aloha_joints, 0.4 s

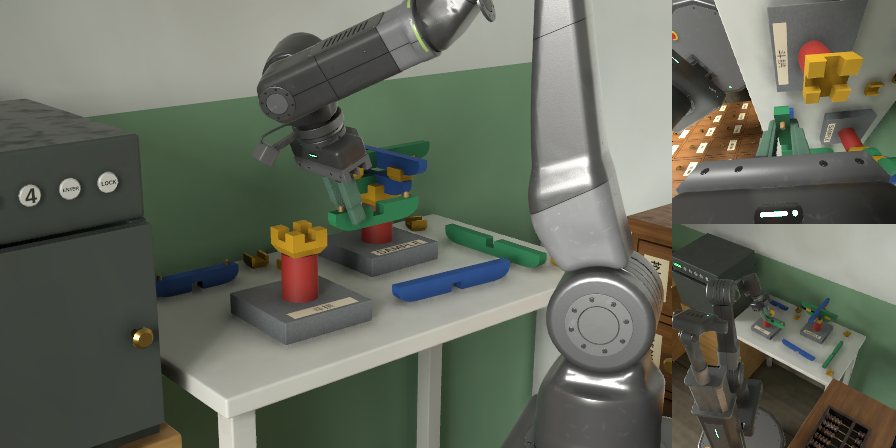R joints -3 19 96 -20 77 -54, 434 -118 945, -17 -34 -92, 89 -46 0, 17. Torso joints 326. Base. Camera -103 1054 1310, 41 -87 -28, -90 -43 -1
[-0.046, 0.336, 1.671, -0.348, 1.347, -0.934, 0.15, 0.326, 0.000, 0.000, 0.000]

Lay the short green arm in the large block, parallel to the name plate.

[-0.123, 0.478, 1.419, -0.315, 1.481, -0.881, 0.00, 0.326, 0.000, 0.000, 0.000]
